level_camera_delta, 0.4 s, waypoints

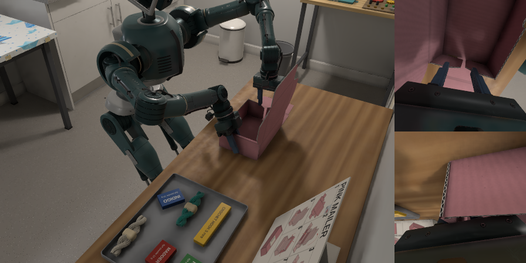R 147 854 968, 38 85 -36, 51 12 85, 30. L 277 796 1163, 7 100 -5, -85 9 52, 51. Base. Camera 1682, 0 63 78, 100 0 0

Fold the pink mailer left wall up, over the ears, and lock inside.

R498447502513503505500 L501508500499500500501 B500500500
